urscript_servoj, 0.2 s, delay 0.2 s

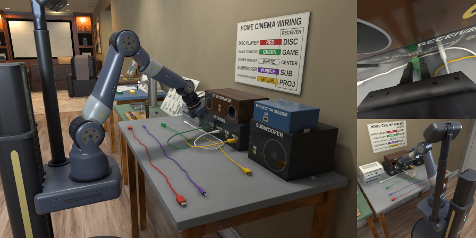R joints -10 32 87 -11 32 18, 613 75 51, 50 -1 -87, -1 -100 1, 20. Torso joints 378. Base. Camera 31 -1000 420, 36 89 -26, 93 -38 -1
servoj([-0.1733, 0.5658, 1.5184, -0.1881, 0.5503, 0.3209])
rq_move(209)
set_torso([0.378])
set_base([0.000, 0.000, 0.0000])

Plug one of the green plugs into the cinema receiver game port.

servoj([-0.1724, 0.5713, 1.5087, -0.1859, 0.5544, 0.3178])
rq_move(255)
